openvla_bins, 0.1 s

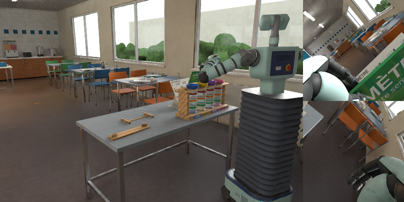R 1049 -306 2156, 0 97 25, -37 -23 90, 31, tips 13 18 104, 18 61 105, 3 62 105. L 459 -263 2005, -12 77 62, 53 58 -62, 1, tips 13 -31 104, 17 -45 105, 3 -44 105. Base. Camera 621, -1 -97 -25

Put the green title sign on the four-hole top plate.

128 128 128 128 128 128 100 128 128 128 128 128 128 128 128 128 128 129 128 128 128 128 0 128 128 128 128 128 128 128 128 128 128 128 128
